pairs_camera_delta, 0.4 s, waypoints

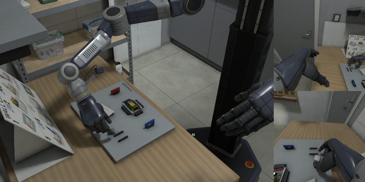R -96 127 1004, 49 60 63, 22 61 -76, 25, tips 15 19 124, 15 75 125, 7 44 74, -10 40 66, -21 39 60. L 232 47 691, -55 39 74, 56 -48 67, 96, tips 15 12 123, 21 -106 124, 4 -106 125, -13 -107 122, -28 -104 102. Base. Camera 1605, -3 -77 -64

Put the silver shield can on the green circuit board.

R: position x=-2 y=+12 z=+8 rotation rx=+0.0 ry=-0.4 rz=-0.3 grip=-7 thumb thumb_x=+0 thumb_y=+7 thumb_z=+0 index index_x=+0 index_y=-6 index_z=+0 middle middle_x=+0 middle_y=-1 middle_z=+0 ring ring_x=+0 ring_y=+1 ring_z=-1 little little_x=+1 little_y=+0 little_z=-1 | L: rotation rx=-0.1 ry=+0.0 rz=+0.1 | base forward=+0 left=+0 turn_left=+0.0
